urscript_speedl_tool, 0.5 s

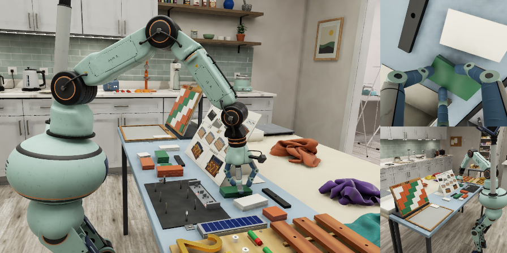R 189 400 913, 16 99 5, -95 17 -27, 44, tips 0 -27 145, 28 14 146, -29 15 146. Base. Camera 1232, 1 21 98, 100 -3 0

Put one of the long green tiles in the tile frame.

speedl(in_tool([0.005, 0.029, -0.091, -0.01, 0.00, -0.06]), a=5)
rq_move(204)
set_thumb([0.000, 0.003, -0.001])
set_index([-0.005, -0.002, -0.003])
set_middle([0.005, -0.004, -0.002])
set_base([0.000, 0.000, 0.000])
